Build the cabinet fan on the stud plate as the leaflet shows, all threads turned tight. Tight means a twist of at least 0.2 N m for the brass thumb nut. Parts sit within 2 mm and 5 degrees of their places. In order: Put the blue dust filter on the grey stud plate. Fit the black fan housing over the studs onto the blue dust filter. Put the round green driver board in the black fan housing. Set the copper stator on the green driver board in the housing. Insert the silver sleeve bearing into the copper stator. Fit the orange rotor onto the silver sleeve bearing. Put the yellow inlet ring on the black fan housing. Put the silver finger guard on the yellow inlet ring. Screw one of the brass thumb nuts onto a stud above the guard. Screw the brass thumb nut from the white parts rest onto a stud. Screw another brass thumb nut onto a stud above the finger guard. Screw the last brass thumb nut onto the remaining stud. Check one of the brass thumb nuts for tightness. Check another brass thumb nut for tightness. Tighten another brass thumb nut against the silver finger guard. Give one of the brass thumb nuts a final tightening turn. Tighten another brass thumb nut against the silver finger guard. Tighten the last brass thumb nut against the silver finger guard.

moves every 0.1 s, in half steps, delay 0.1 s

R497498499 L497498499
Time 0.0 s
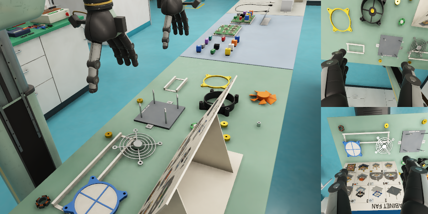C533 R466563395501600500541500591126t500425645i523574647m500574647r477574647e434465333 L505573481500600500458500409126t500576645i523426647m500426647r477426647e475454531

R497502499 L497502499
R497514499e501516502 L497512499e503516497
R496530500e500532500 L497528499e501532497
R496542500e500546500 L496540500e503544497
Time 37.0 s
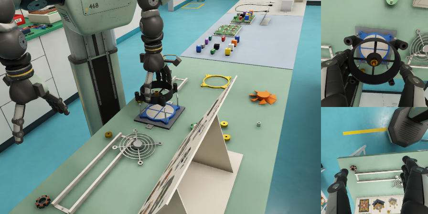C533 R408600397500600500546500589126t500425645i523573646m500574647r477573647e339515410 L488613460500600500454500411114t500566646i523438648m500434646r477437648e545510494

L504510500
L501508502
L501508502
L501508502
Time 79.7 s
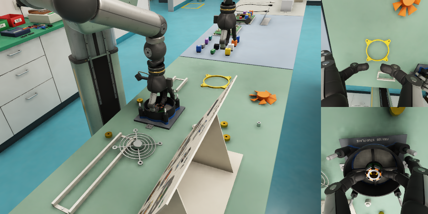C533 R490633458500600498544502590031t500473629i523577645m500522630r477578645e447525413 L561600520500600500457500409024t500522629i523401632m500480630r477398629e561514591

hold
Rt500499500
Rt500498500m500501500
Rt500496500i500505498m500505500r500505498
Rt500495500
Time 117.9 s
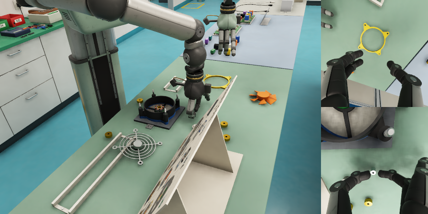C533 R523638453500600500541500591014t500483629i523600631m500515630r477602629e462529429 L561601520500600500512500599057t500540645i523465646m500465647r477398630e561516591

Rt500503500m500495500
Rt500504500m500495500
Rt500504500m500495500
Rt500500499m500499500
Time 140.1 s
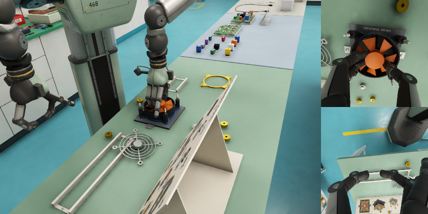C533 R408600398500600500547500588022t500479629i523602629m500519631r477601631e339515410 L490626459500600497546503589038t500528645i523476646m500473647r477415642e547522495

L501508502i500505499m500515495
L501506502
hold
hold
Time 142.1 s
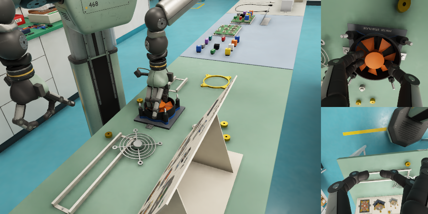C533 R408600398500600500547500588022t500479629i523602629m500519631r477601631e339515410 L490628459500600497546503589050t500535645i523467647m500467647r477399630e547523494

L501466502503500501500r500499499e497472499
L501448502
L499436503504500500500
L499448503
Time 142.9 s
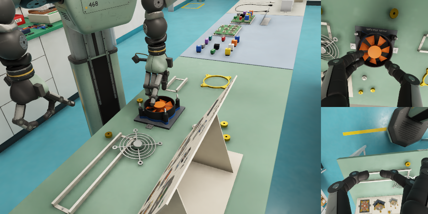C533 R408600398500600500547500588022t500479629i523602629m500519631r477601631e339515410 L490614458500600500545500589050t500535645i523467647m500467647r477398629e547513495

hold
L500500504t500502501i500498501m500498501r500501502
Lt500512504i500488503m500488503r500508507
Lt500523504i500474503m500476503r500518513
Lt500532501i500469501m500465500r500524515
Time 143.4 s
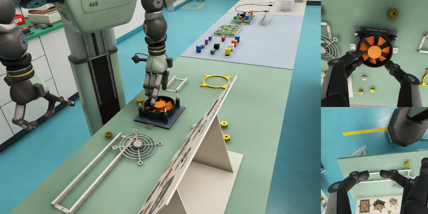C533 R408600398500600500547500588022t500479629i523602629m500519631r477601631e339515410 L490614459500600500545500589062t500540647i523460649m500460649r477401633e547513495

Lt500529498i500471497m500474498r500521512
Lt500521496m500482496r500513506
Lt500513496
hold
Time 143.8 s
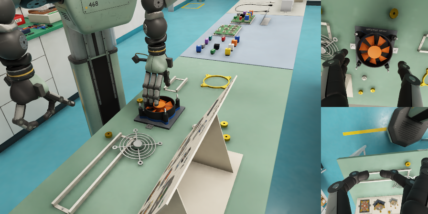C533 R408600398500600500547500588022t500479629i523602629m500519631r477601631e339515410 L490614459500600500545500589123t500570647i523428647m500429648r477425646e547513495

hold
L515498516
L531500533t500501500m500499500
L554500554500498500500i500499500
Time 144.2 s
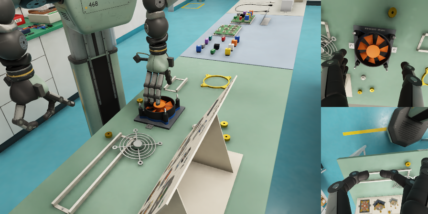C533 R408600398500600500547500588022t500479629i523602629m500519631r477601631e339515410 L492614460500600500546500589126t500575645i523427647m500427647r477426646e548513497

L572500572500496500500e555492582
L580500580500496500500e560492601
L580500580498496501500e552496608
L580502580500494500500e546500613
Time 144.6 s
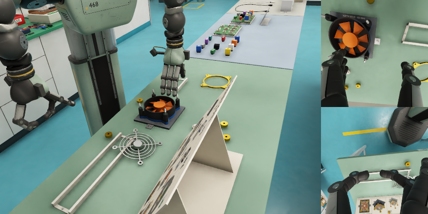C533 R408600398500600500547500588022t500479629i523602629m500519631r477601631e339515410 L508615475500600500543501590126t500576645i523426647m500426647r477426646e560512513

L580502580e536502617
L581502582500496500500e528504627
L581500582500496500500
L582500581500494500500
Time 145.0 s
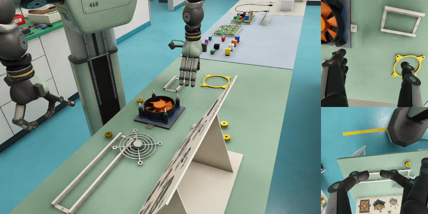C533 R408600398500600500547500588022t500479629i523602629m500519631r477601631e339515410 L525615491499600499540501592126t500576645i523426647m500426647r477426646e568513540

L580502580
L579502578499496498500
L576506577499496498500e477516615
L566526568500496500500
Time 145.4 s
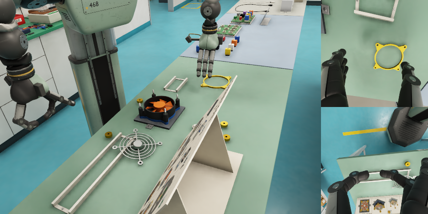C533 R409600398500600500547500588022t500479629i523602629m500519631r477601631e339515410 L543615508499600499537502593126t500576645i523426647m500426647r477426646e568516570

L551544551502496499500
L529550529
L513542512
L503526503499500498500
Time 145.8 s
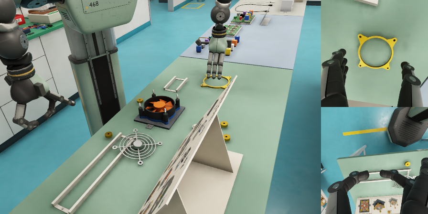C533 R409600398500600500547500588022t500479629i523602629m500519631r477601631e339515410 L553624517499600499535501594126t500576645i523426647m500426647r477426646e565521583

hold
hold
hold
hold
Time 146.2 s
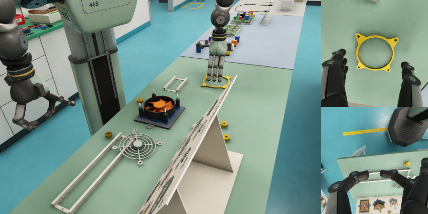C533 R408600398500600500547500588022t500479629i523602629m500519631r477601631e339515410 L553627517500600499535501594126t500576645i523426647m500426647r477426646e565522583

hold
L497498499
hold
L497498499
hold
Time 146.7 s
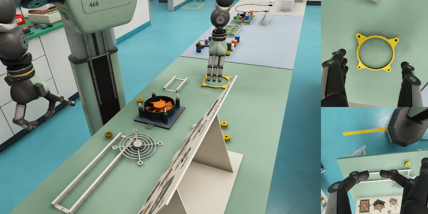C533 R409600398500600500547500588022t500479629i523602629m500519631r477601631e339515410 L553626517500600499535501594126t500576645i523426647m500426647r477426646e565522583

hold
hold
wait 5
Rt500497500m500503500 L500514504500502500500
Rt500494500m500507500 L500528504
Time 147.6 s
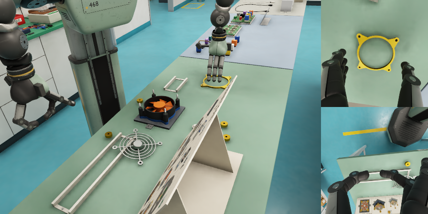C533 R408600398500600500547500588022t500479629i523602629m500519631r477601631e339515410 L553627516500600499535501594126t500576645i523426647m500426647r477426646e565522582

Rt500492500m500508500 L500540506500502500500e501522497
L500542506
L500534504499502498500
L500522500
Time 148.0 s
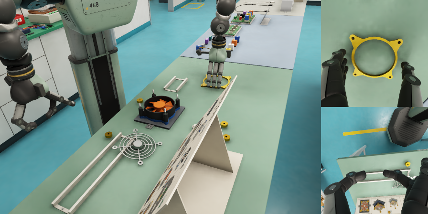C533 R408600398500600500547500588036t500472629i523602629m500527631r477601631e339516410 L553635517499600499537501593126t500576645i523426647m500426647r477426646e565525581

Rt500499500 L498510501
L498502501
L499502503498500501500
hold
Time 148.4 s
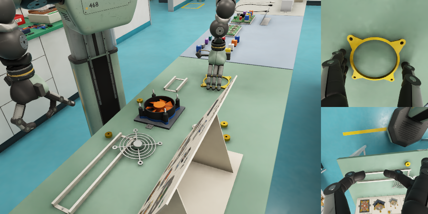C533 R408600398500600500547500588039t500471629i523602629m500527631r477601631e339516410 L553637517500600499537501593126t500576645i523426647m500426647r477426646e566526580

hold
Lt500497500i500502500m500502500r500502500
Lt500494500i500506500m500505500r500506500
Lt500491500i500509500m500509500r500509500
Lt500488501i500510500m500510500r500510500
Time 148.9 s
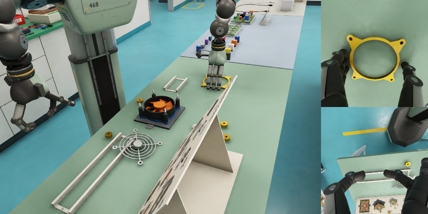C533 R408600398500600500547500588039t500471629i523602629m500527631r477601631e339516410 L553637517500600499537501593126t500575644i523429647m500429647r477430647e566526580

Lt500491502i500499500m500501500r500501500
Lt500493503i500501501m500501501r500502501
Lt500491503i500502501m500502501r500502501
Li500505501m500504501r500504501
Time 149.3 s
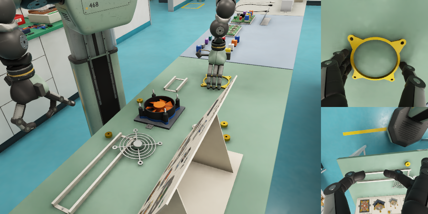C533 R408600398500600500547500588039t500471629i523602629m500527631r477601631e339516410 L553637517500600499537501593119t500571645i523433647m500434647r477434647e566526580

hold
hold
L498492501t500492502
L498476501
L498448501m500505501
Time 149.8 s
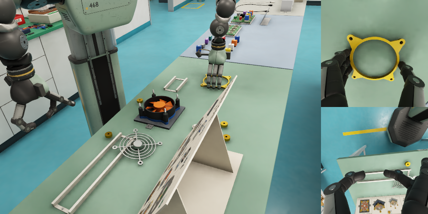C533 R409600398500600500547500588039t500471629i523602629m500527631r477601631e339516410 L553636517500600499537501593116t500567646i523436648m500433647r477437647e566526580

L495422498i500502500m500507501r500502500
L483412485r500503500
L468416468501502502500
L447446448501504502500
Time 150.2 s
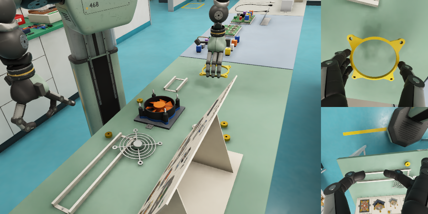C533 R408600398500600500547500588039t500471629i523602629m500527631r477601631e339516410 L550620515500600498537502593115t500567646i523437648m500434647r477438647e564523584

L431476431500504500500e527474396
L424494425502504499500
L424496423500504500500
L422498426500504500500
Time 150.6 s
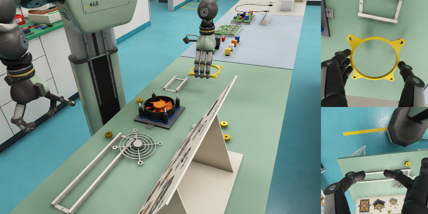C533 R409600398500600500547500588039t500471629i523602629m500527631r477601631e339515410 L536615501500600499540501592115t500567646i523437647m500434647r477438647e569518565

L423496427500504500500e499492375
L422496426498504501500e485492372
L425498427498504501500e473480375
L426498429501506502500e464474379
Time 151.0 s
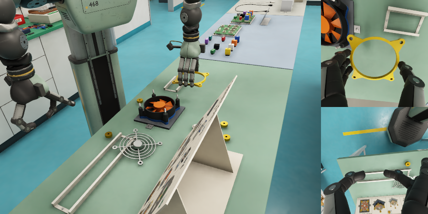C533 R408600398500600500547500588039t500471629i523602629m500527631r477601631e339515410 L519615485500600499543501590115t500567646i523437647m500434647r477438647e568516537

L424496425e455484382
L424496429500504500500e454498396
L427496430498504501500e447504405
L429496432498504501500e443504413
